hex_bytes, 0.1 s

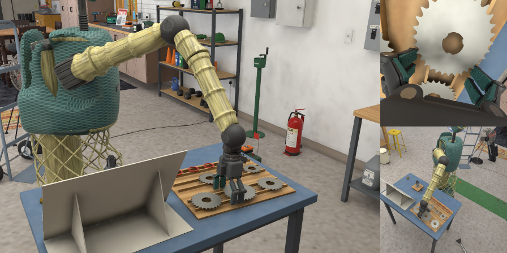R 141 698 1162, -5 100 -4, 44 -1 -90, 110. Base. Camera 716, 0 35 94, 100 -1 0

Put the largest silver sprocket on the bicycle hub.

8048037D08057867FE1BA800800800
